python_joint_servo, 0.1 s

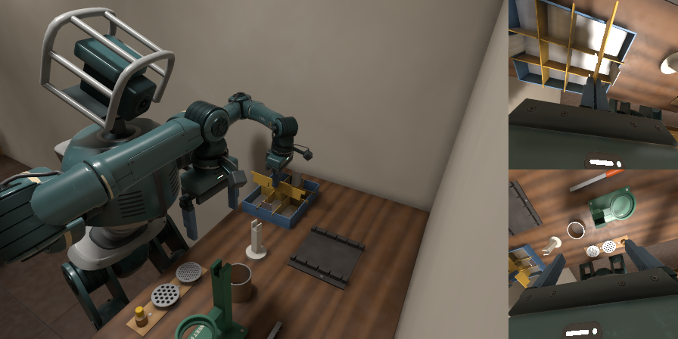R joints 123 19 -87 99 -57 98 -96, 352 -19 307, 0 0 -100, 0 -100 0, 110. L joints 92 107 -85 135 -81 100 36, 228 405 122, -10 -2 -99, 14 -99 0, 2. Torso joints 324. Base. Camera 739 -400 741, -51 69 -51, 80 60 1
right.servo_j([2.141, 0.329, -1.510, 1.727, -0.994, 1.713, -1.684])
right.gripper.move(0.110)
left.servo_j([1.603, 1.872, -1.476, 2.355, -1.421, 1.750, 0.631])
left.gripper.move(0.002)
torso.move(0.324)
base.move(0.000, 0.000, 0.000)

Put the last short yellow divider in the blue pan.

left.servo_j([1.561, 1.897, -1.527, 2.367, -1.477, 1.687, 0.568])
left.gripper.move(0.000)
